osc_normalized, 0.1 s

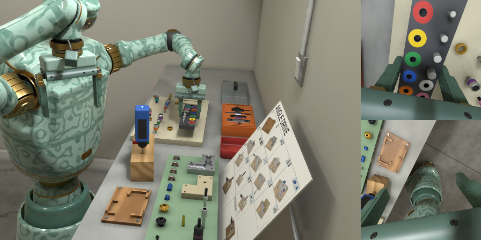R 378 -316 312, 1 0 -100, -53 -84 0, 110. L 435 288 77, 0 0 -100, -96 -29 0, 57. Base. Camera 904 -939 631, -35 85 -40, 92 40 4

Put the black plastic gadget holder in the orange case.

[0.000, 0.000, 0.000, 0.000, 0.000, 0.000, -1.00, 0.027, 0.032, 0.047, 0.000, -0.003, 0.166, 0.14, 0.000, 0.000, 0.000]
